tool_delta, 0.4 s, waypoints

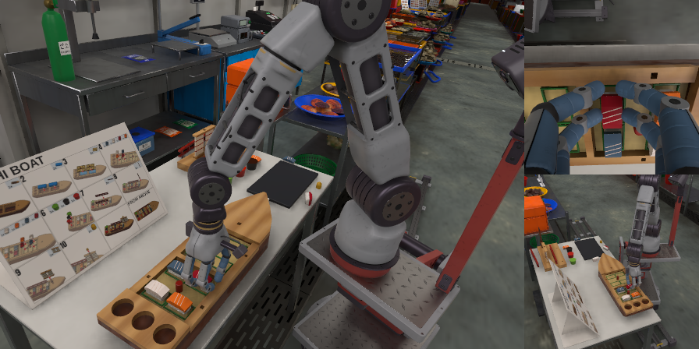R -64 603 529, 0 100 -2, -47 -2 -88, 11, tips 18 -15 145, 18 12 144, -18 19 146, -18 -19 146. Base. Camera 1507, 5 52 85, 100 -10 0

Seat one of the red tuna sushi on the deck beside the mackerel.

R500500505500500500519t500492502i500510503m500504501r500496501 B500500500
